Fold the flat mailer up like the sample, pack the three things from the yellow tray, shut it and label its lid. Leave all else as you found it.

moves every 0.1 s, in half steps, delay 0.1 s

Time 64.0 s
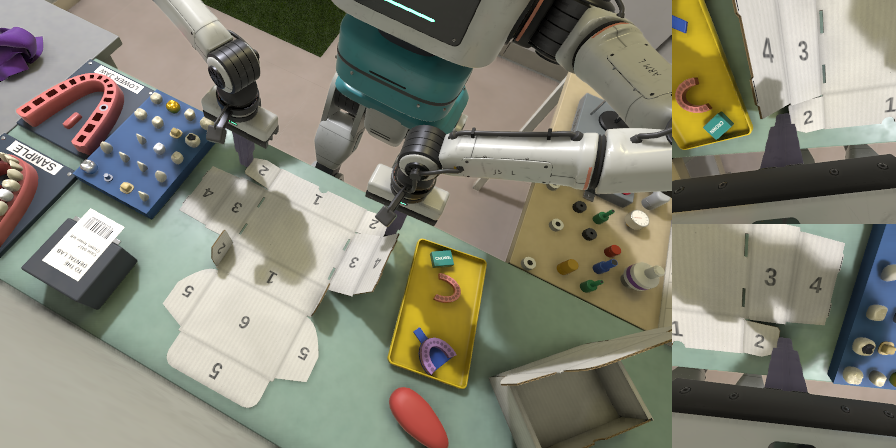C566 R463671362495600502411494544000e419583414 L539670325505600498411506544000e601570307

R482558508496498489500 L520556491505500509500e534528494
R489550504 L514550492504500507500
R502516499 L500516500
R509488495496500498500 L493488504500500504500
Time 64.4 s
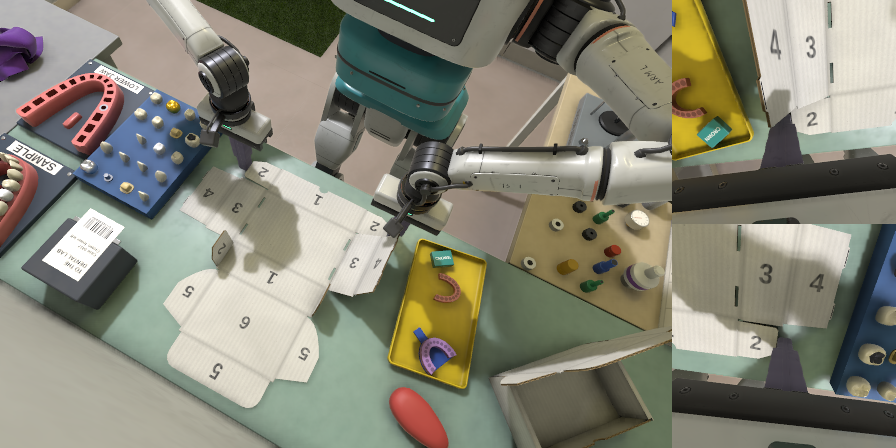C566 R462678363500600501410500543000e417587418 L541678323501600500410501544000e604574306

R510476497497500495500 L490476506501500506500
R518466492495500491500 L482468508505500509500
R527464487496500489500 L472464512506500510500
R538470482494500485500e502488499 L462468518506500515500
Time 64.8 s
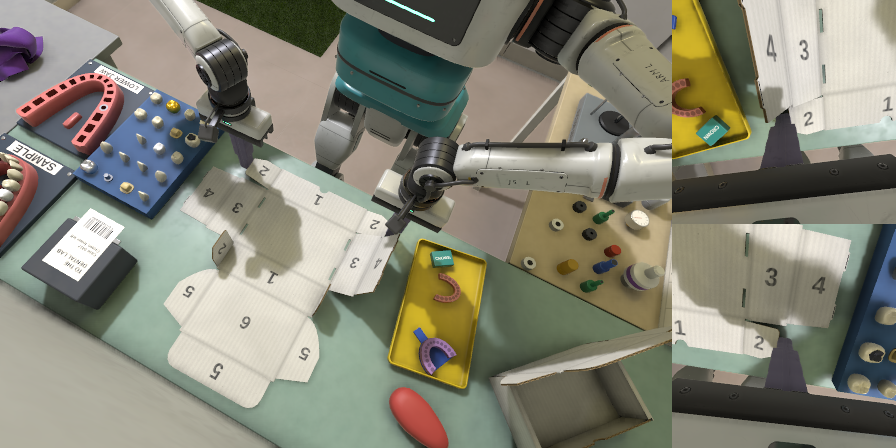C566 R464673362503600498410504544000e417585420 L539672325497600502410496544000e607572307

R545478478492500482500 L455478522508500518500
R553490476491500480500 L449490523509500520500
R549496476492500482500 L450496522507500517500
R551502477 L450502525504500511500e467504496
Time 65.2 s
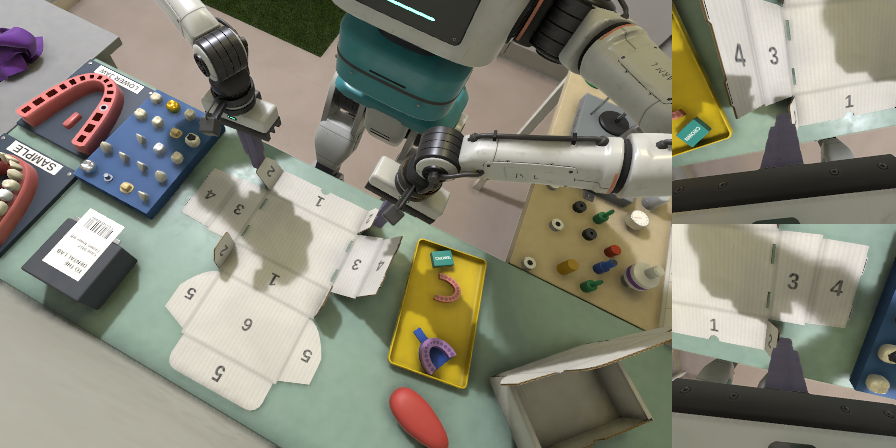C566 R473668357515599492412517544000e417585419 L530668329485599508412483543000e607574306

R552512474 L448512526e446502494
R545528478 L455526522e443510494
R537540483 L463538517e450520494
R522540490 L478540510e467520496
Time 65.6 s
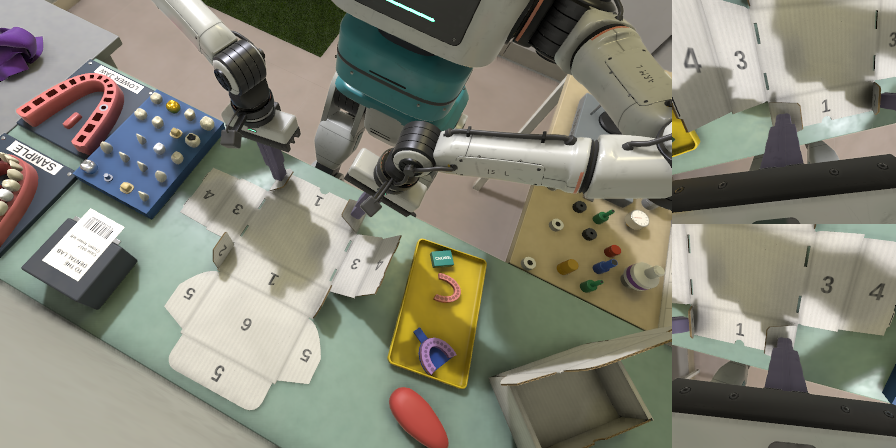C566 R483672352518598491412520543000e420588409 L520672334482598509412480543000e595576305

R510530497 L490530503
R495494503 L505494497
R482464508 L518464492
R465454516 L532454484
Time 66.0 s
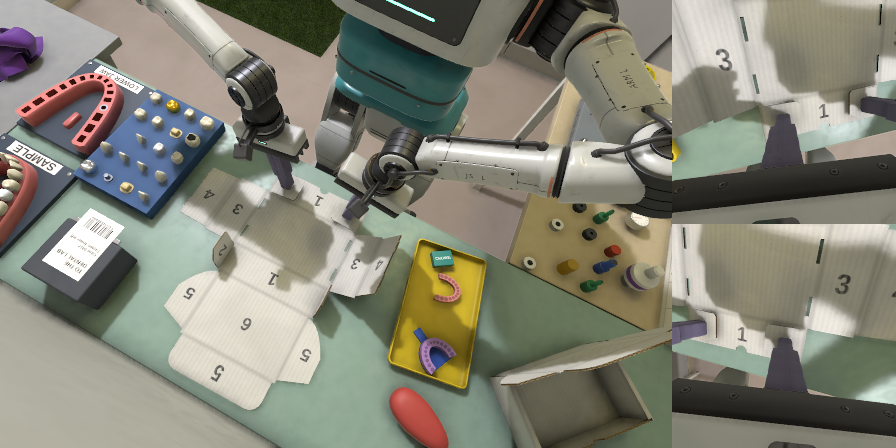C566 R484674352518598491412520543000e420588410 L519674335482598509412480543000e596575305

R455462522 L545460478
R447480519502500503500e485484546 L549466469
R440494516505500509500e490486534 L540466461501500497500
R432504510506500510500e496490521 L501454458
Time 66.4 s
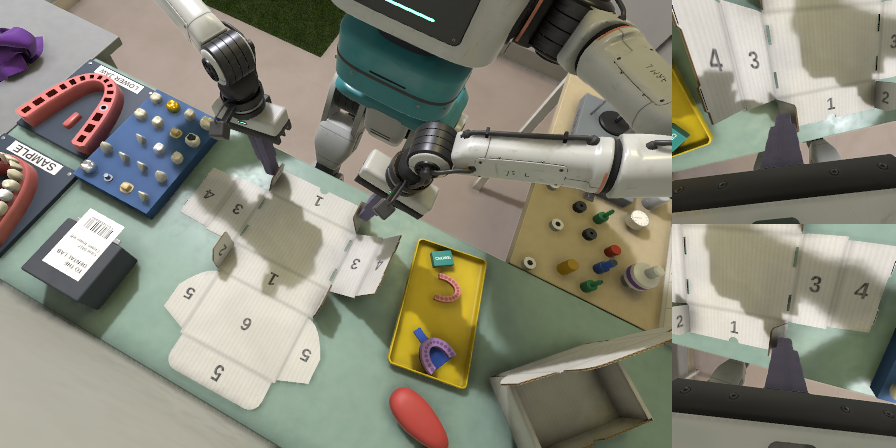C566 R474668356517598492412519543000e417585420 L528665329481598509412479543000e610573307

R427510501507498512500e496496514 L453446458498500497500
R423512491505500513500 L417468465
R426514485505500513500 L403504473e399500494
R429516481505500513500 L409540479499500498500
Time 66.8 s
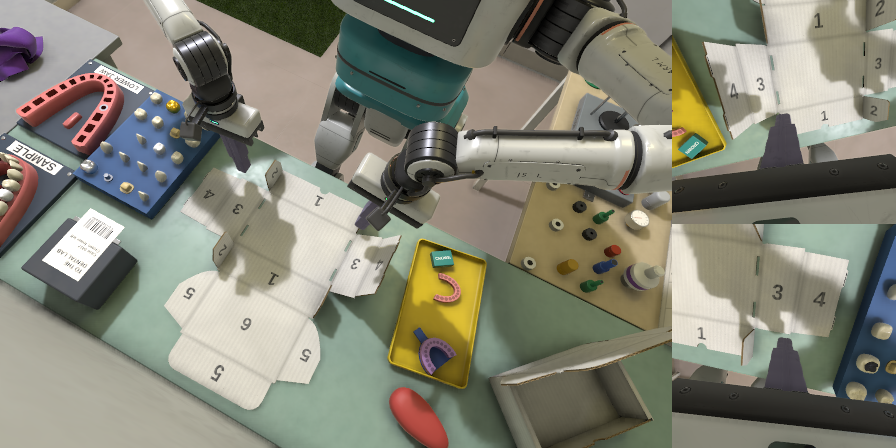C566 R458670356508600496411509544000e416585421 L517658321483598509412481544000e597570307

R429516481505500513500 L421562483499500498500
R430514483505500513500 L442576487
R432514482505500513500 L461578493
R440514484504500511500 L481570495498500501500e468534500
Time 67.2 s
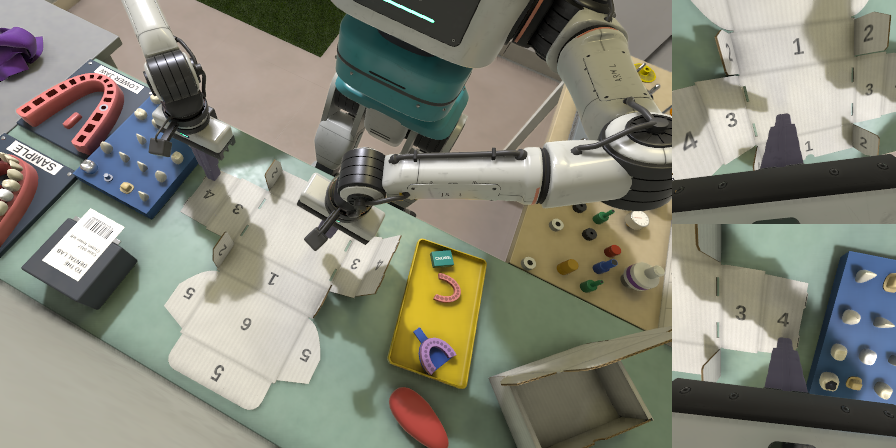C566 R443673352499600501410499544000e417585419 L501671318485599509412483544000e581579306

R449510488505500509500 L495554499
R468506493 L500528500
L503524501
R498502497499500503500
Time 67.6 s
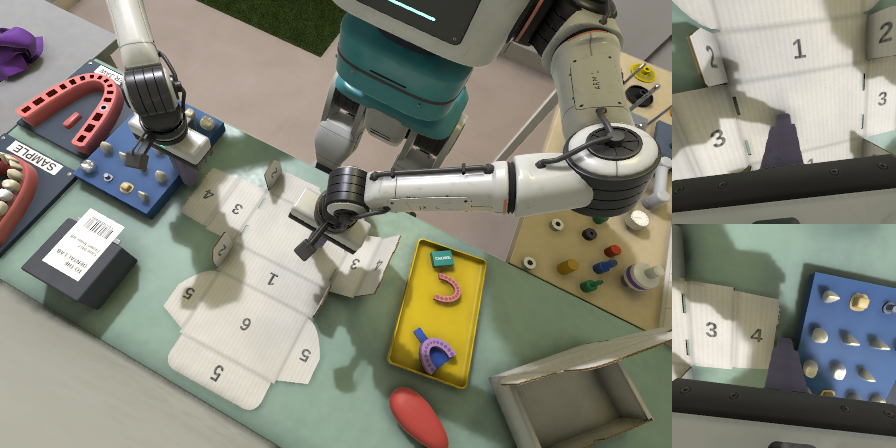C566 R434675350494600503410494544000e418586417 L500677317484598508412483544000e579581306

hold
R499500498500500500500
hold
R498504497
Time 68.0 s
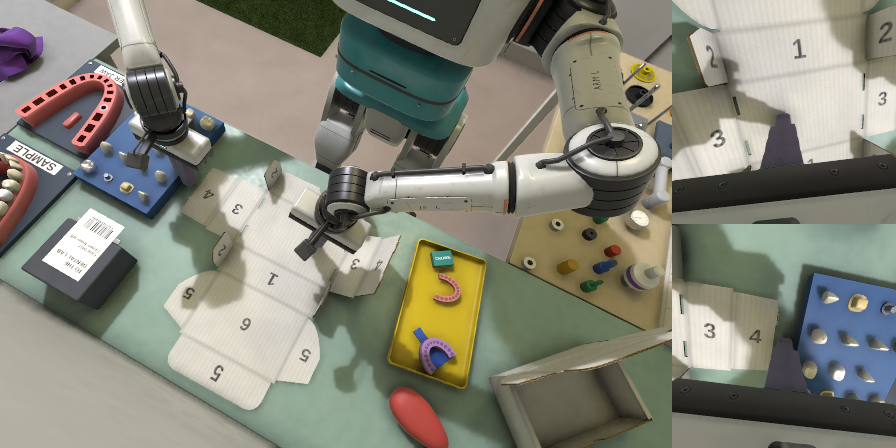C566 R434675350494600503410493544000e418586417 L500677317484598508412483544000e579581306

R500516493
R505528488
R511522487
R514508488
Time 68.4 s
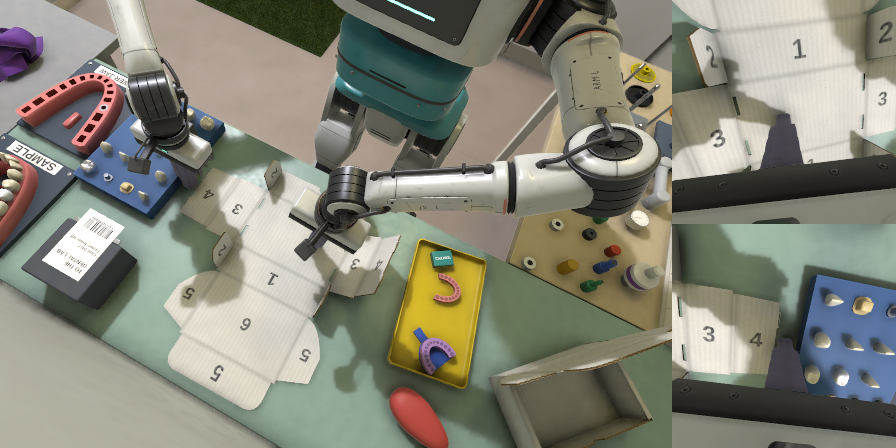C566 R435678349494600503410493544000e418587414 L500677317484598508412483544000e579581306

R513500490
R511490491
R513464490
R518438487
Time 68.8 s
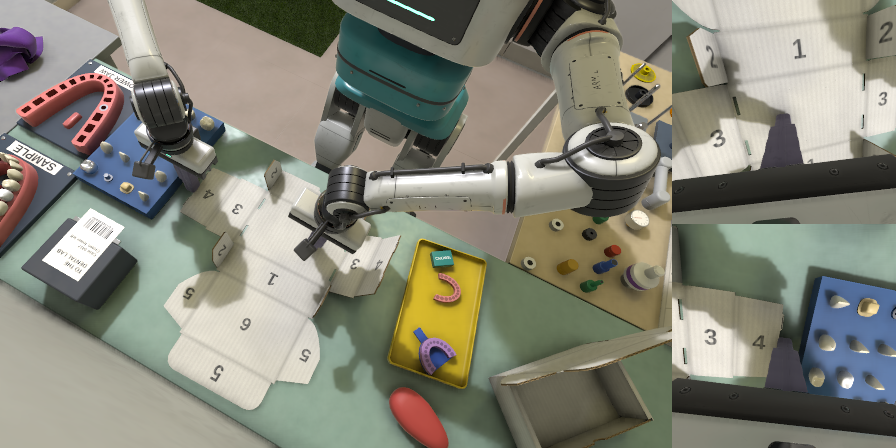C566 R435677348492600504411491544000e419586414 L500677317485599507412483544000e579581306

R529426483e505462497
R529434483
R504488495497500495500
R476546510497500490500
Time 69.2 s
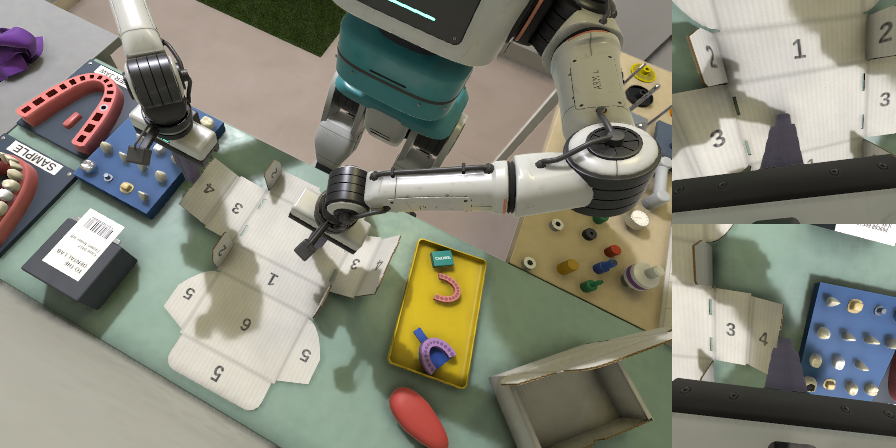C566 R440663346493600503410492544000e419581413 L500677317484598507412483544000e579581306

R469578514496500489500
R481576507495500491500
R497548499497500495500
R508516493
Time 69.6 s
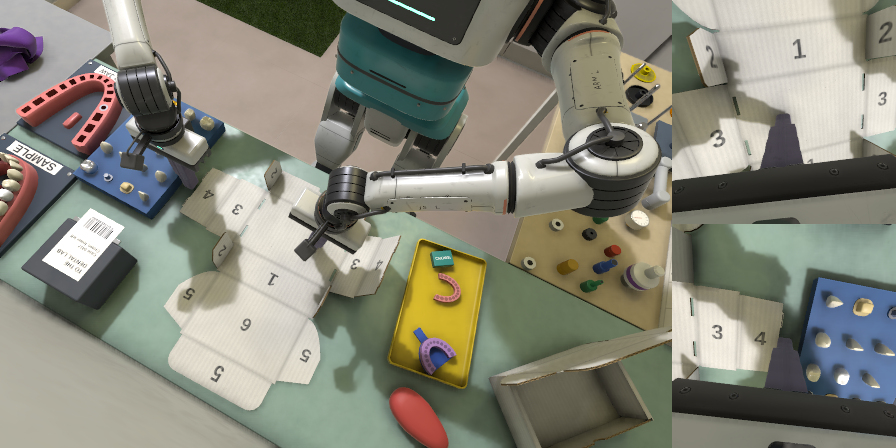C566 R435677348500600500410499544000e417588417 L500677317484598508412483544000e579581306

R513490490
R517474490
R526454485
R533440481
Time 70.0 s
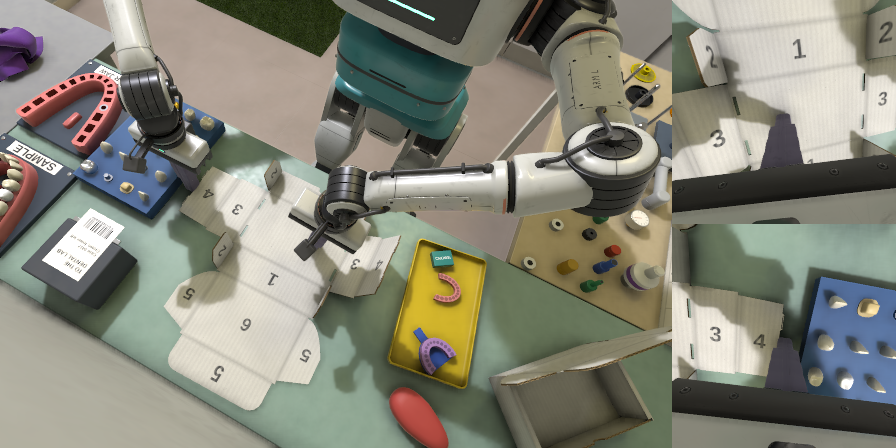C566 R436674348499600501410499544000e418586417 L500677317485599507412483544000e579581306

R544434477495500491500e507468492
R549434474494500485500
R551442473491500480500
R558452469489500477500
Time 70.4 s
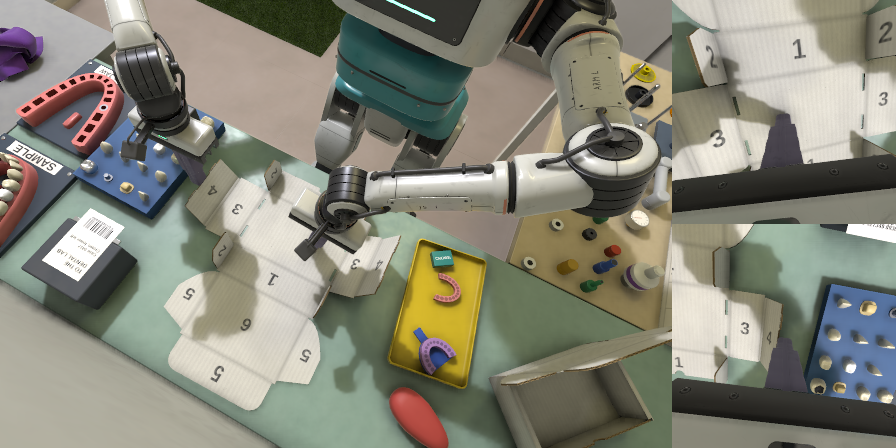C566 R445660343505600498410506544000e419581416 L500677317484598507412483544000e579581306

R571460463488500475500
R582468457487500473500
R591486454488500475500
R593504453490500478500e512512465
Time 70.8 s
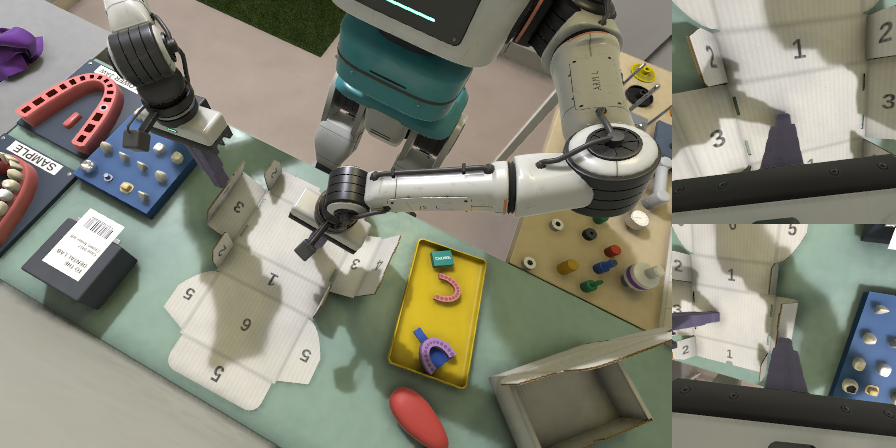C566 R461652336523597488413526542000e420582413 L500677317484598507412483544000e579581306

R589526455494500485500e518514455
R573534462498500492500e521512453
R514510492502500499500e506502487
R449480523504500507500
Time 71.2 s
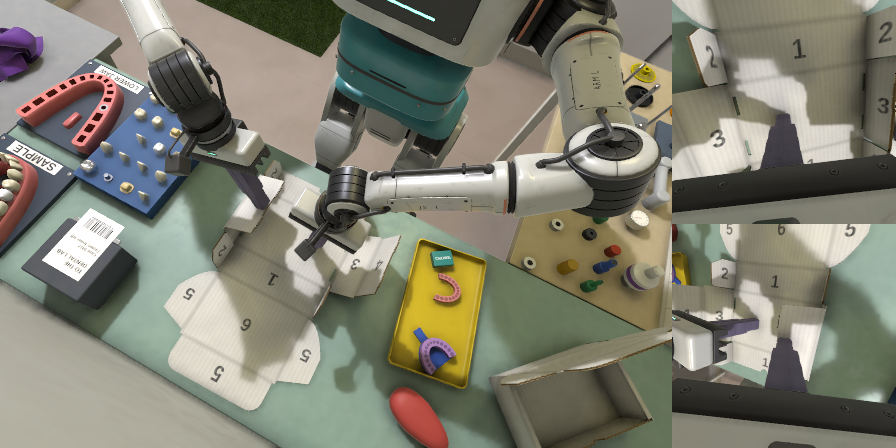C566 R478656327532594485416535541000e423584405 L500677317484598508412483544000e579581306

R408476542506500515500
R402490546509502520500 L503522501
R405510544508506514500 L503512501502500503500
R414524547506510506500e479506559 L503502501503500505500
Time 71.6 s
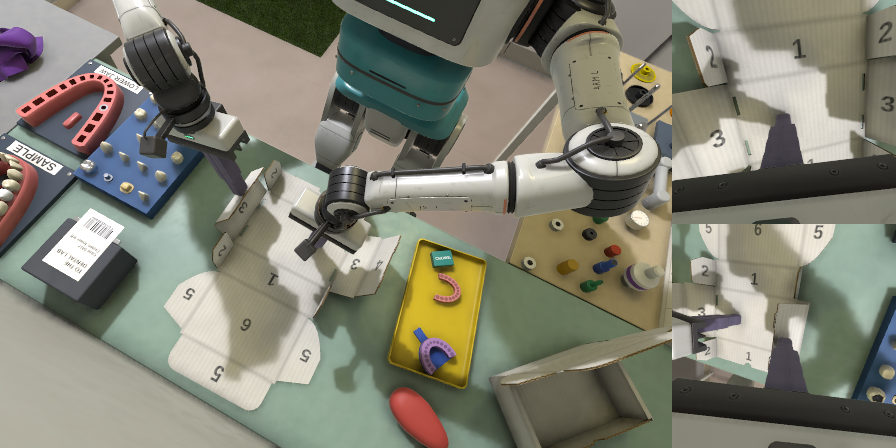C566 R460652336522597489413524543000e419582415 L500677317484598508412482544000e580581306

R438526561505514501500e479506568 L501488502504500507500
R466518573503514501500e482508573 L501478502505500509500
R504510579503514501500e487502573 L497470502506500510500
R537504580503514501500 L489472504504500511500
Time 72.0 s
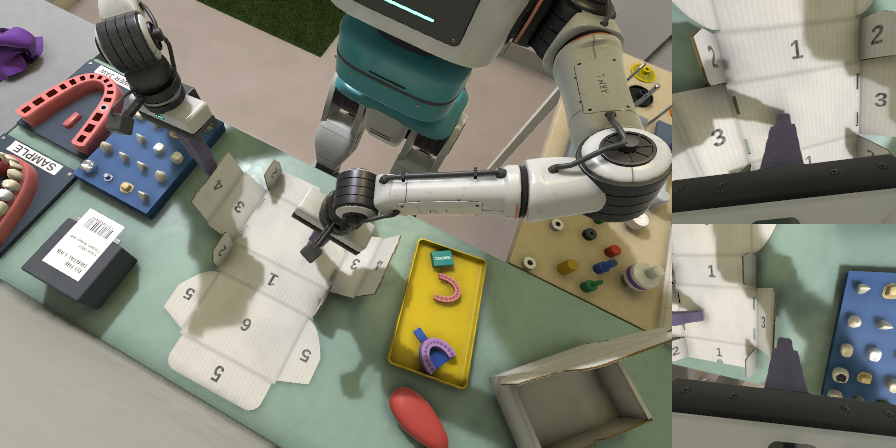C566 R449657350520597489418523552000e415583431 L500674317479597511413476543000e585581305

R557502566504514500500 L478484510504500511500
R566502542503516498500 L471492517507500512500
R569504495503514498500 L467498519507500512500
R569506451503512498500 L466502517507498512500
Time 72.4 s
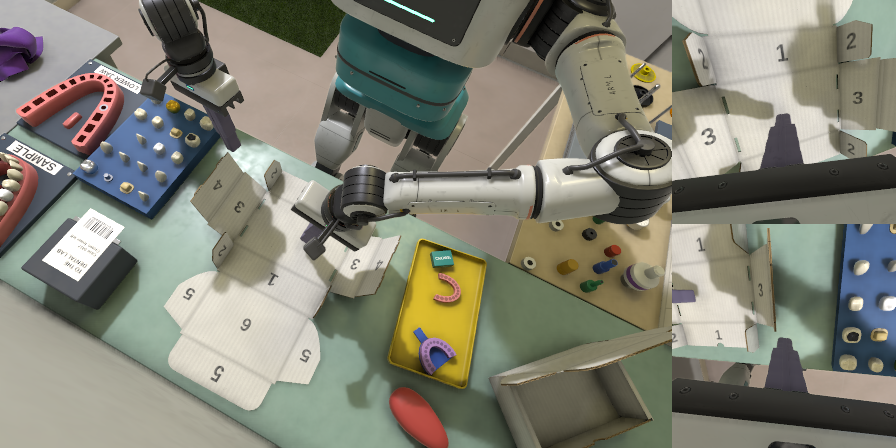C566 R462657361519598489425522562000e415583433 L495671320470594515416467542000e586583305

R562506436502512499500 L464502518507500512500
R553504444503518498500e521486421 L463500519504500511500e487510501
R530502469509546495500e515486454 L464500521504500511500e487508501
R510500490513576490540e506488487 L466502517504500511500
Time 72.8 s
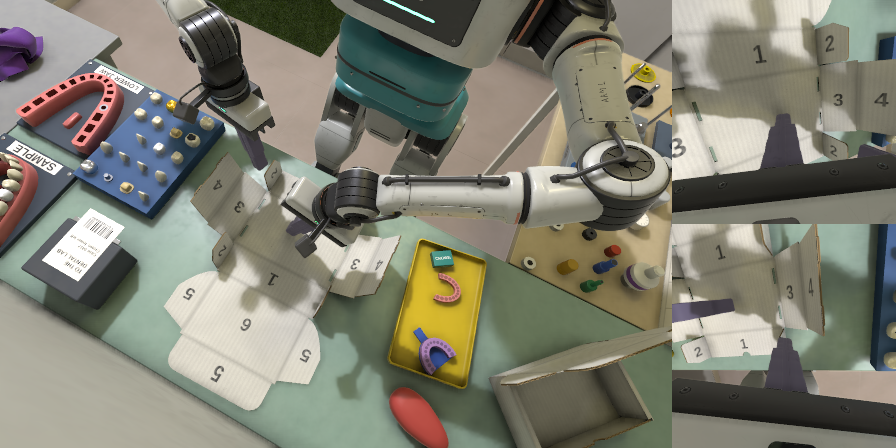C566 R475658349518598489434520572000e419580416 L487671325462591519419458540000e583586305

R502500499515586489540e499498503 L471508514504500511500
R498500501516582491540 L476512514505500509500
R498502501514576492540 L484518509503500505500
R499500498514576492540e499492503 L493522504
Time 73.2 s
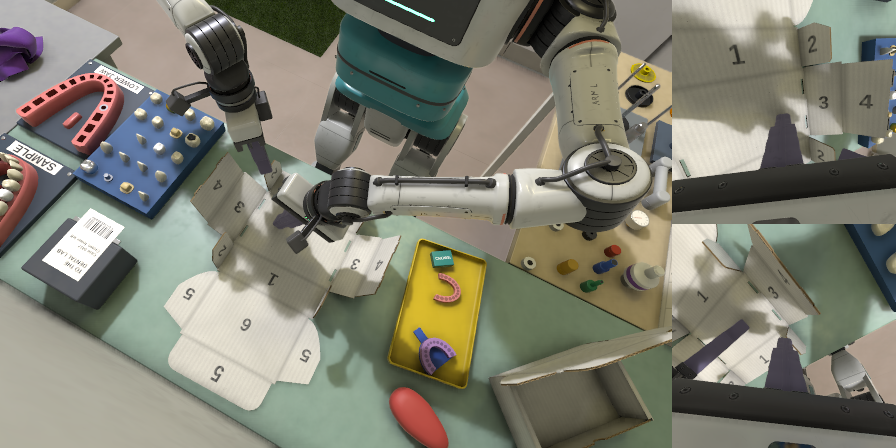C566 R475658349518598489489513599000e419580416 L481673328456587522422451538000e581590305

R500500500513576490540 L498522501
R500500500512570493540 L500520500
R500506500508544507540e510482481 L500516500
R500508500506518518540 L502516499
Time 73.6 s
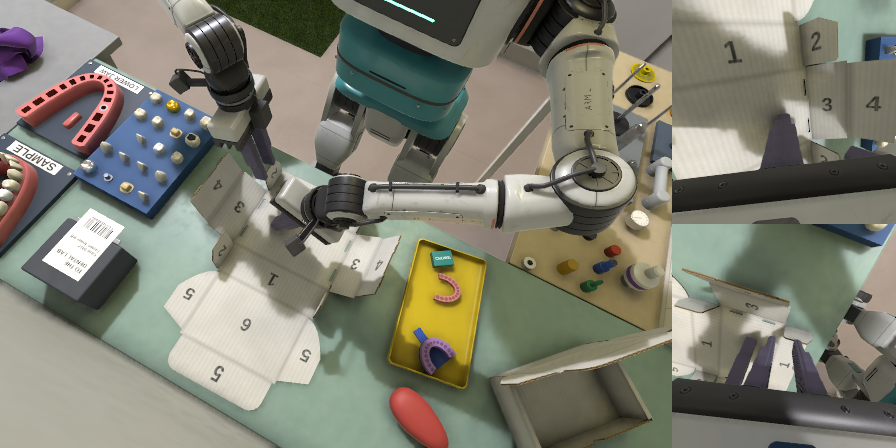C566 R475658349517598489541504591049e420577414 L480676328455587522422450538000e581592305

R501506497503504512540
R499504498500500504540
R497502499500498500531
hold
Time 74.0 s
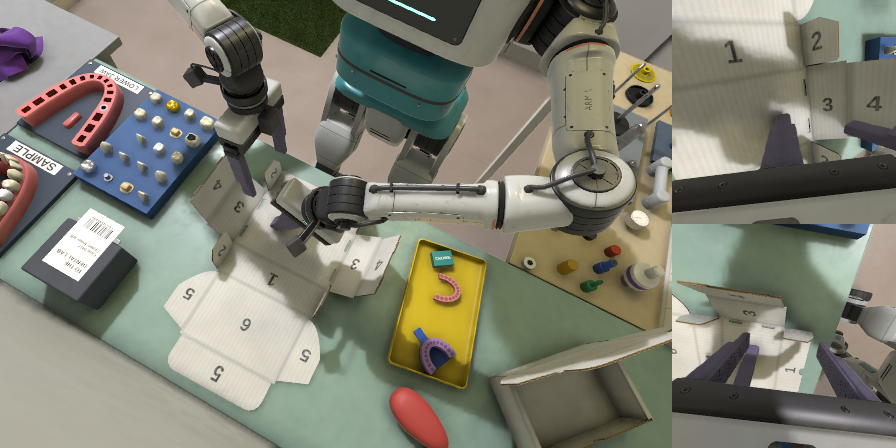C566 R475659349509599490544505590126e421575411 L480677328455586522422450538000e581592305

R499500498500500500500
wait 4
R499502498
hold
hold
hold
R496518498 L502526499
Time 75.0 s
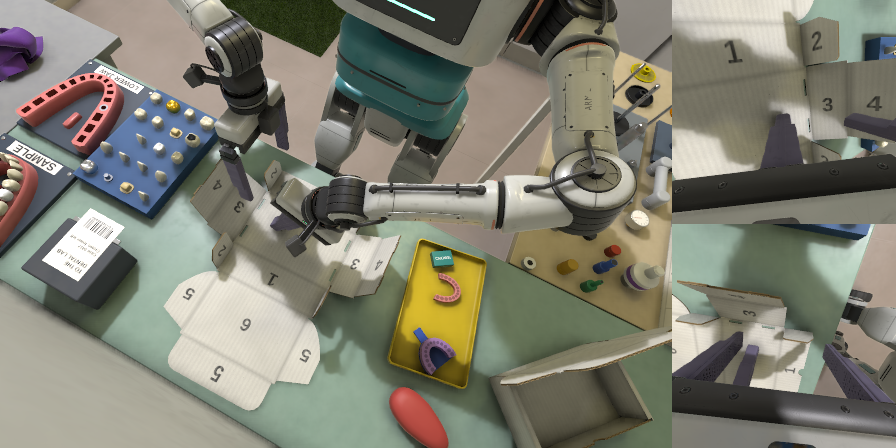C566 R475659349509599490544506590128e421575411 L480677328455586522422450538000e581592305

R495536496 L502534499
R497548495 L502536499
R497550495
R493536488502500499500
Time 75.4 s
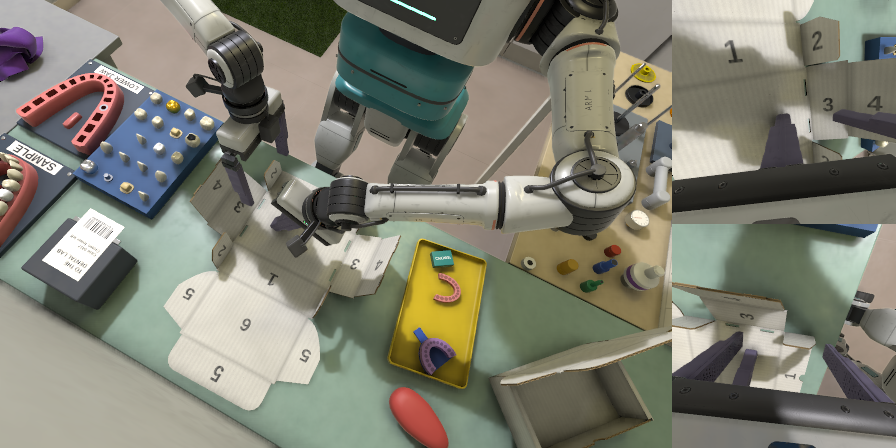C566 R475667348509599490544505590128e421580409 L480677328454586522423449538000e581593305

R488516479
R488496475
R489482477
R483468466495500503500
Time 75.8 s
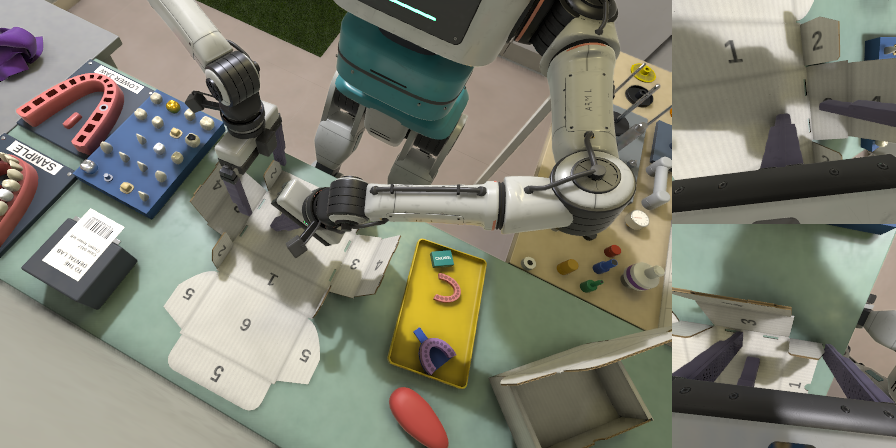C566 R473669345509599491543504590128e422581407 L480677328454586522423449538000e581593305

R477462456491500505500
R472464444487500505500e507478496
R468472437485500506500 L506536506501500495500
R467488436483500507500
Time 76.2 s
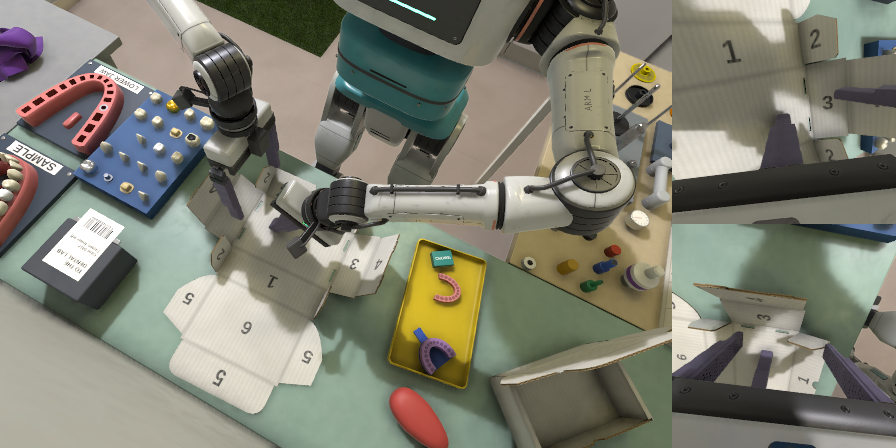C566 R470661338507599487543509590128e423577406 L480677327453586521423449538000e581593305

R469504439485500506500
R474514451
R476520458495502503500
R471514450506502499500
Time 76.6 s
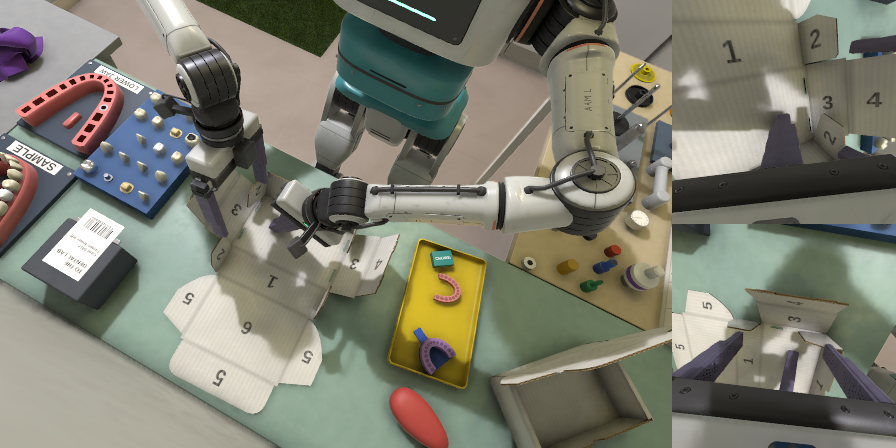C566 R465659327505598481543515589128e425578402 L480677327453586521423448538000e581593305

R464504433519500493500
R471520443522498490500
R489560474519500489500
R498564501517500493500
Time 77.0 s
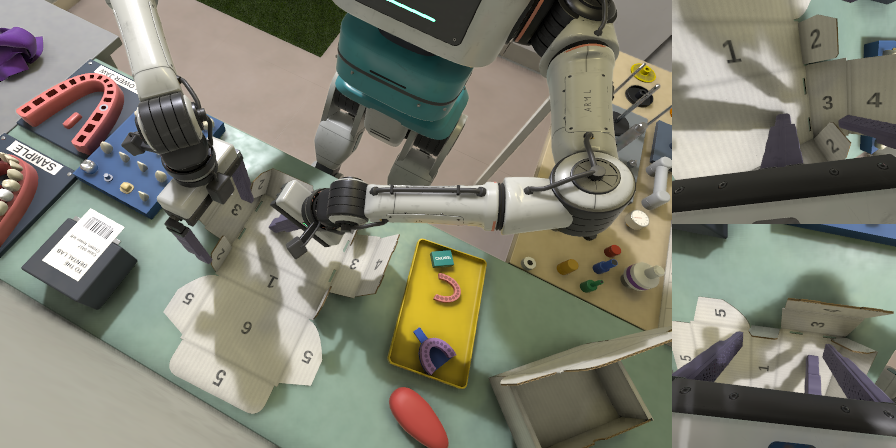C566 R459663317512599496543499590128e433585390 L480677327453586522423448538000e581593305

R505532516517500493500
R510500522511500496500
R514492529
R518482538511498496500
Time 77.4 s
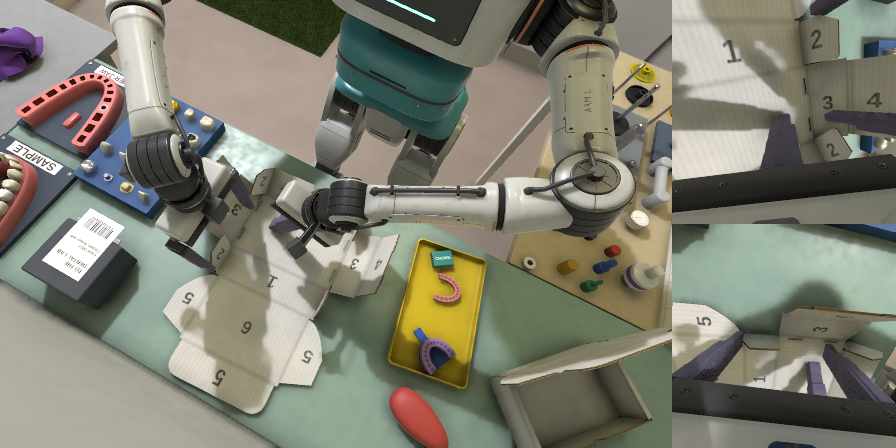C566 R460667318515599503544491589128e434586389 L480677327453586522423448538000e581593305

R519468545518500492500
R524468553518500492500
R528480560e484480523
R527498563503498498500e474482536
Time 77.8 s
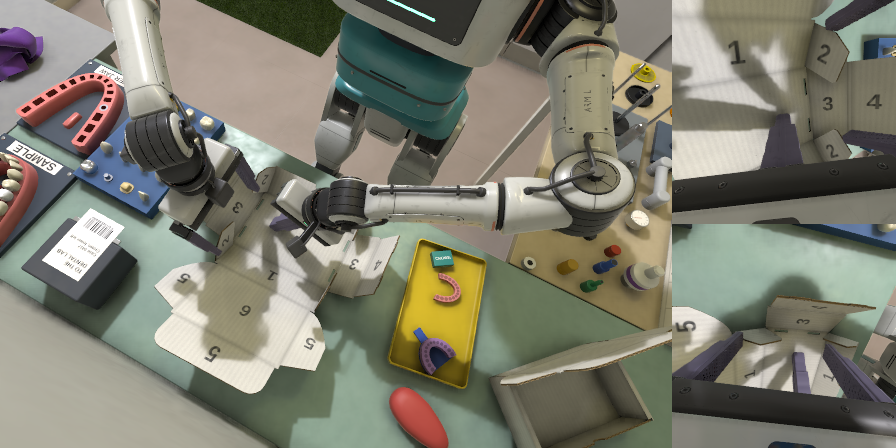C566 R464660326518598508544485589128e431582392 L480677328454586522423448538000e581593305

R526514561497498502500
R522524554491500505500
R517530546487500505500
R507524519487500505500
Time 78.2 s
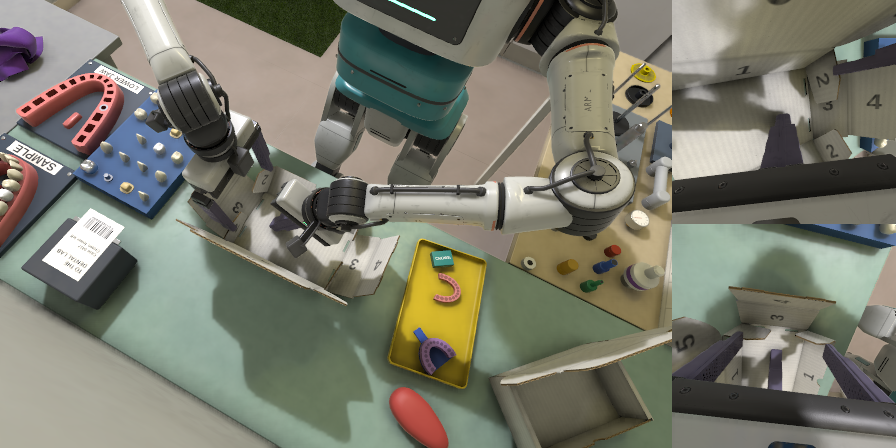C566 R469661337514599500543494590128e425579402 L480677328454586522423448538000e581593305

R491512484493500504460
R484506465498500501460
R483512463500500500460 L504534500
R491524477 L504530500
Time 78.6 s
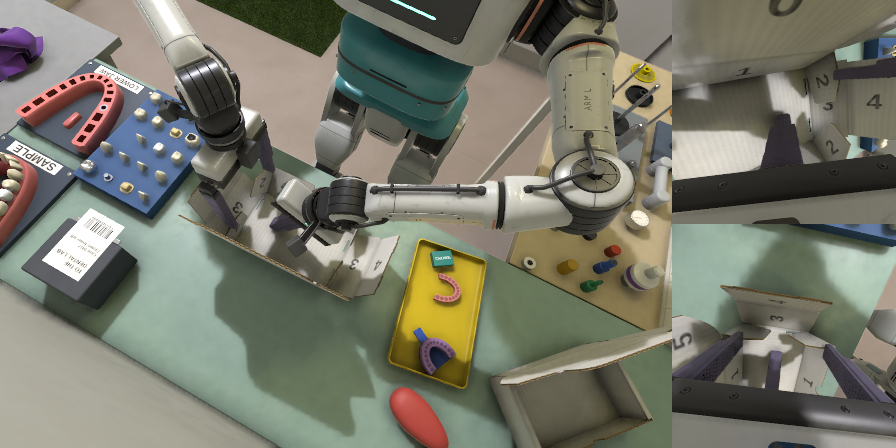C566 R468661334511599494543500590128e425579401 L480677328453586522423448538000e581593305

R498534489502500499460 L504522500
R501534497502502499460 L504518500
R498530501502502499473
hold
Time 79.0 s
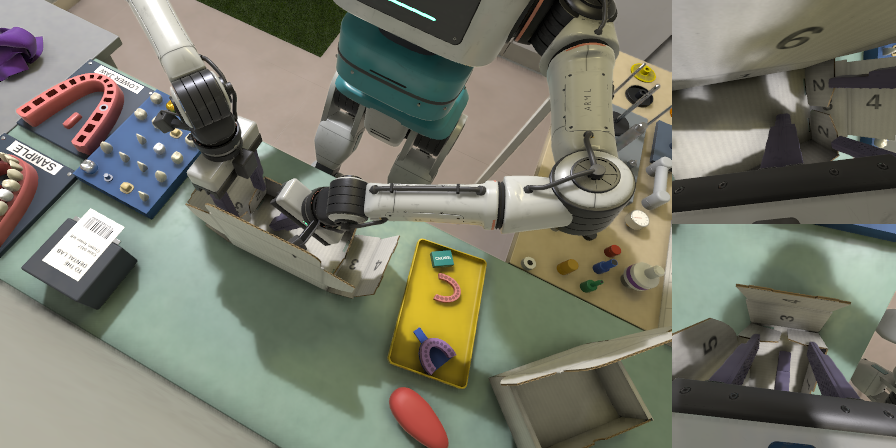C566 R468663332511599495544500590061e426581400 L480677328454586522423449538000e581593305

hold
L504516500
L504492500
L511464496500500496540e504466500
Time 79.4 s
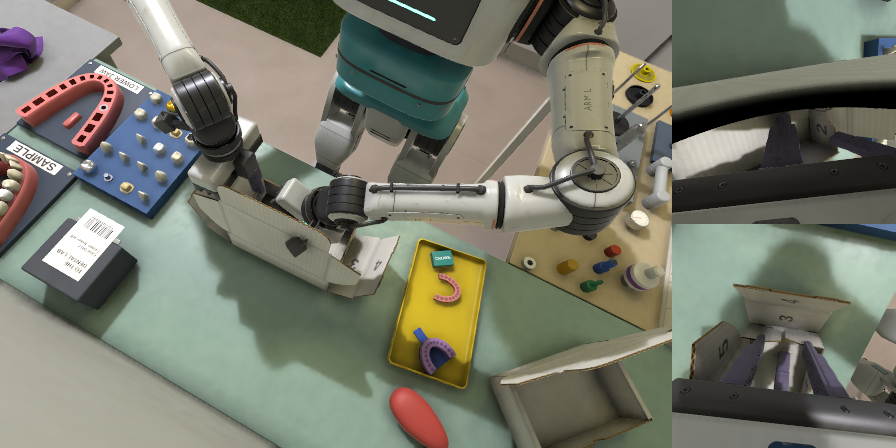C566 R468663332511599494543500590060e426581400 L480676328455586522422450538000e581592305

L539444480496500489540e524448498
L572444461491500480540e538440498
L587448454490500476540
L590450452489500474540
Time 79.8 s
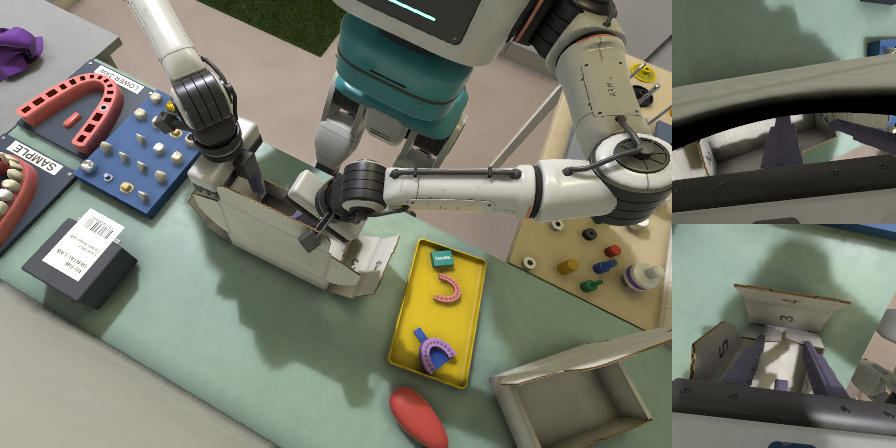C566 R468663332511599494544501590060e426580400 L494664321465592516417462540015e589580305

L590450452489500474540
L592450451489500474540e541450511
L595452452489500474535e540450514
L596456451489500474500
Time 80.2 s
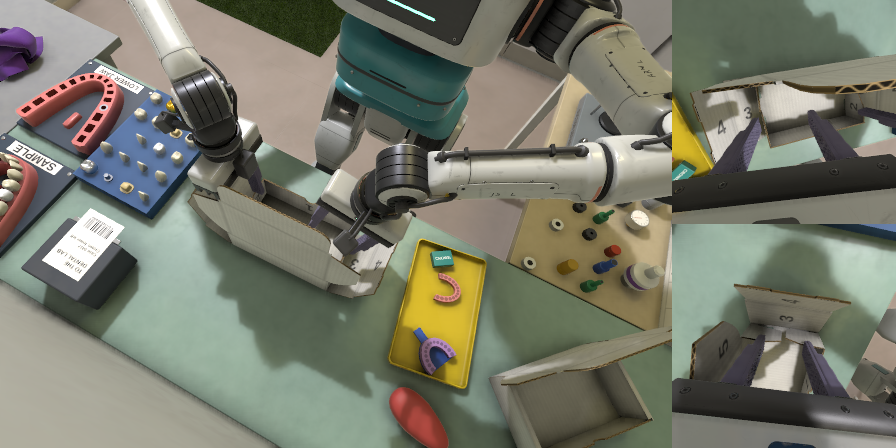C566 R468663332511599494544501590060e426581400 L513652311482598508412481543090e598570307

L598470450492500479500
L600484449494500482500
L603496450495500487500e565496513
L599504452496500489500e566500515
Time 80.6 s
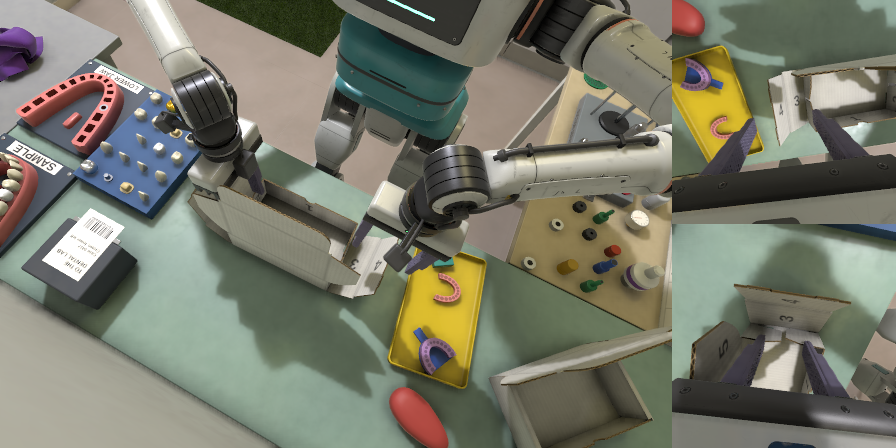C566 R468663331511599494544501590060e426581400 L535648301494600502410494543090e612567309

L588522456497500490500e557512511
L568540465497500490500
L519546489
L469538511
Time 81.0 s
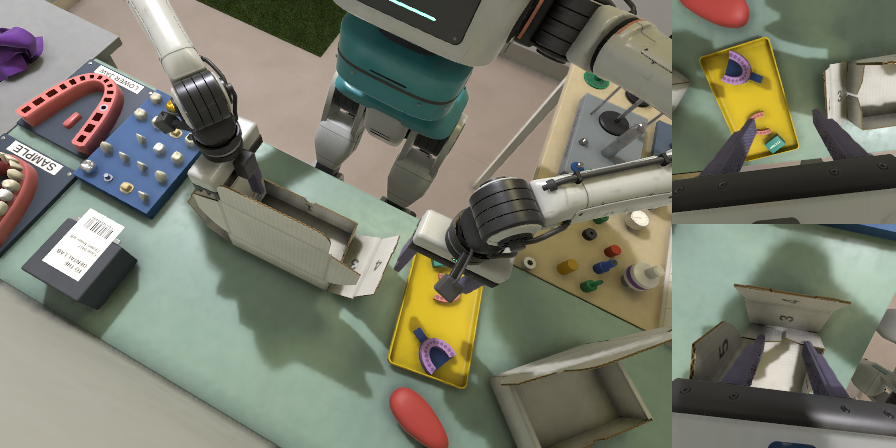C566 R468663331511599494544501590060e426580400 L549654294500600500410500543090e620570310

L444504523
L436470525
L433466528e442476496
L434480529e439478498
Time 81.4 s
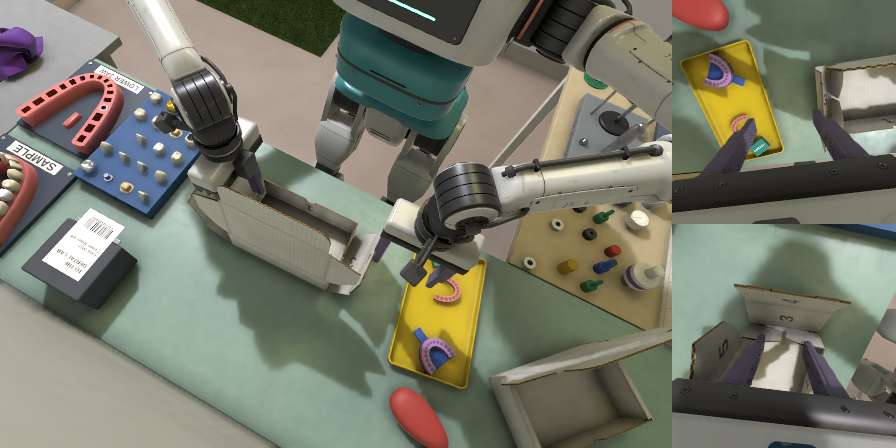C566 R468663331511599494544501590060e426580400 L536651300500600500410500543090e608567308

L441494525
L446502522
L448510521
L448518521
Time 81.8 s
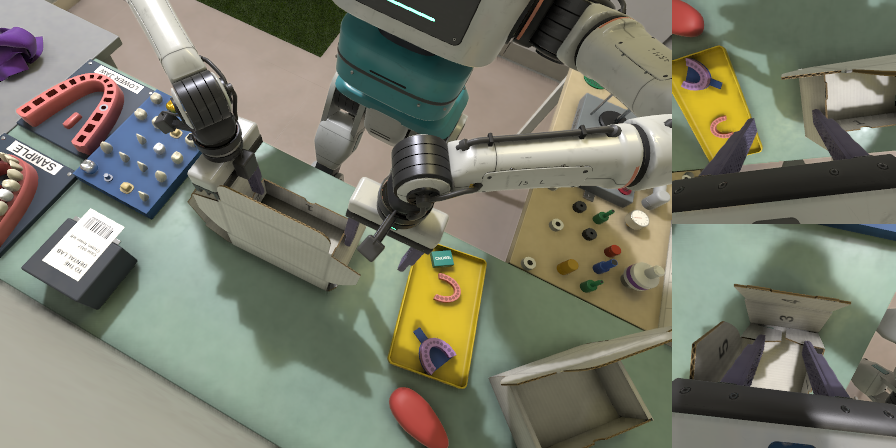C566 R468663331511599494544501590060e426581400 L524651306501600500410501543090e596566308

L453530518
L462542515500500500480
L473552509e467516498
L482558506
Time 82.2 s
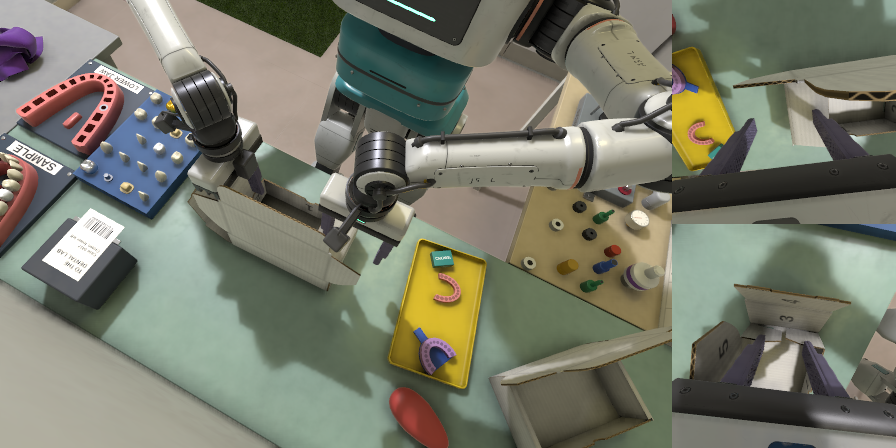C566 R468663331511599494544501590060e426581400 L516658310500600499410500543079e587569308

L493570500501500497500
L497576499500500496500
L499562498
L502538499499500498460
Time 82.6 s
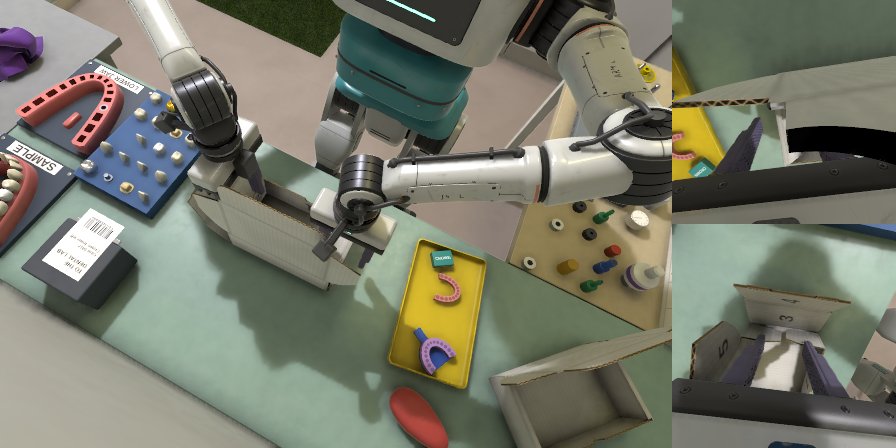C566 R468663331511599494544501590060e426581400 L515672310502600499410502543070e582576307

L502514496499500498460
L502500496501500497460
L501492495501500497477
R496522500503500501500 L500492496
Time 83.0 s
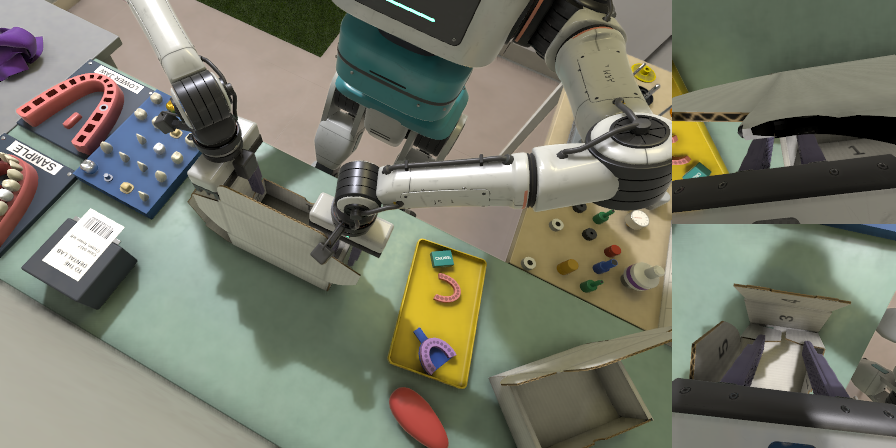C566 R468663331511599494544501590060e426581400 L515673310503600499410503543030e582576306

hold
R498522504
hold
hold
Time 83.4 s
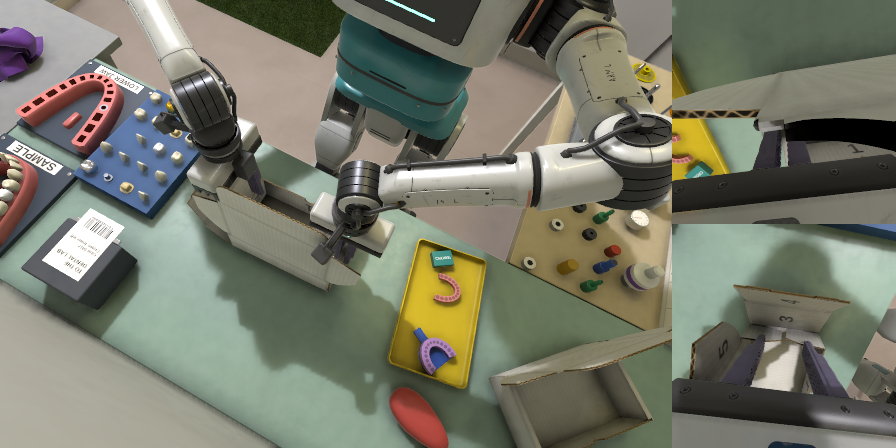C566 R468663331511599494544501590059e426581400 L515672310502600499410502543009e583576306

L499500498499500498497
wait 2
L502508496
L504516495e494498501
L504516495e494498501
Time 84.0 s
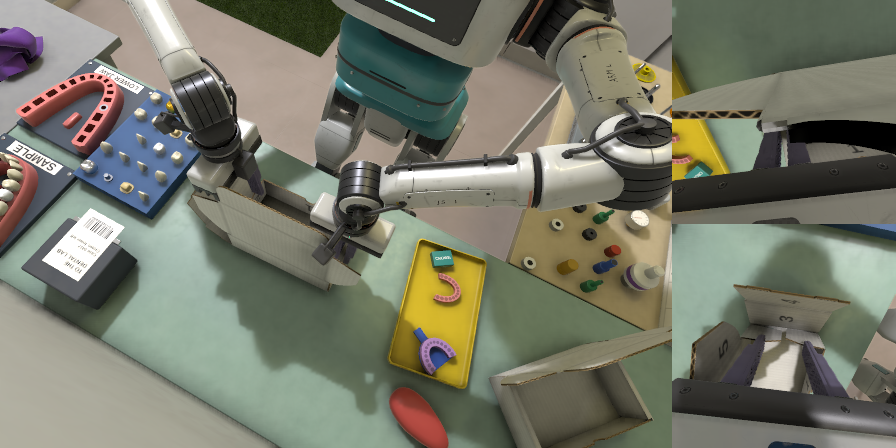C566 R468663331511599494543501590059e426581400 L515673310501600500410501543009e583576306

L504514495498500497504
hold
hold
hold
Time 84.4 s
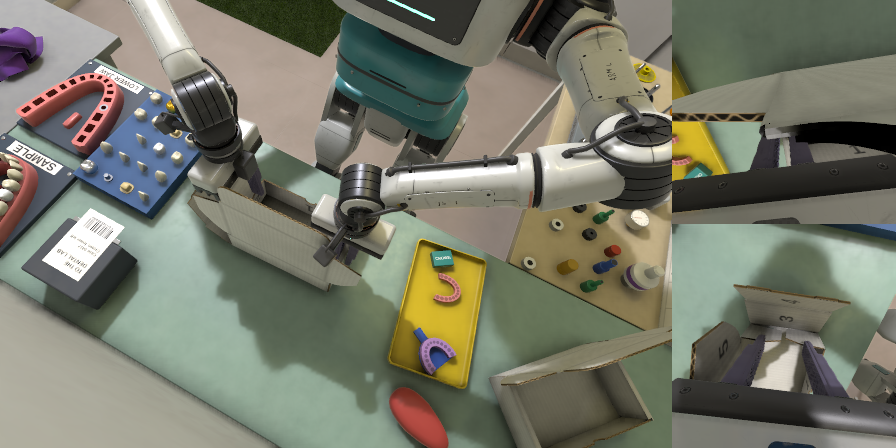C566 R468663331511599494543501590059e426580400 L515674310502600500410502543013e582576306

hold
L502502496
L502504496
L499508498
L496512500499500498509
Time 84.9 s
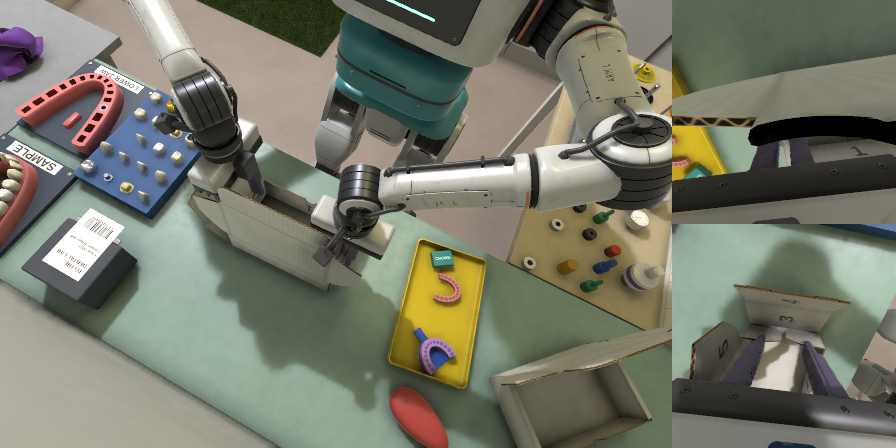C566 R468663331511599494543501590059e426580400 L515674310502600499410502543013e582576306

L496510500
hold
hold
hold
